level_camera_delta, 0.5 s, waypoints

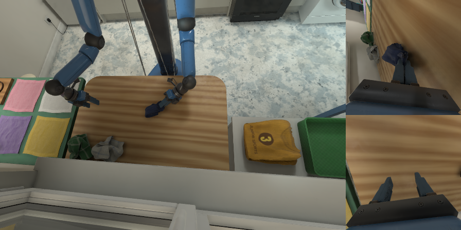R -581 798 359, 21 98 3, 97 -21 13, 60. L -170 863 358, -76 58 -31, 54 82 20, 7. Base. Camera 1028, -11 94 32, 99 12 0

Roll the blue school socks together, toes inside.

R500500500 L500502500500500501508 B500500500
